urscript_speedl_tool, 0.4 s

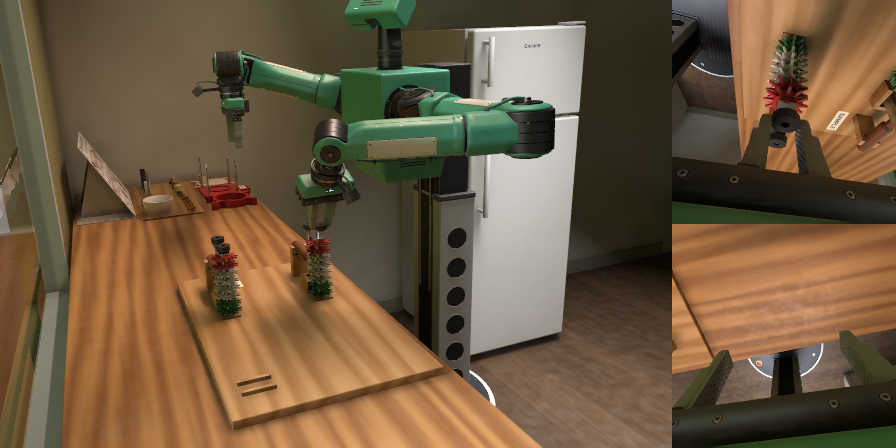R -295 270 1703, 0 100 0, -32 0 95, 110. L -49 380 1246, -16 89 42, -92 1 -38, 25. Base. Camera 580, -1 30 96, 100 4 0

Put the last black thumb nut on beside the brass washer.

speedl(in_tool([0.000, 0.000, 0.000, 0.00, 0.00, 0.00]), a=5) # right
rq_move(0) # right
speedl(in_tool([-0.033, 0.002, 0.036, 0.00, 0.00, 0.00]), a=5) # left
rq_move(255) # left
set_base([0.000, 0.000, 0.000])
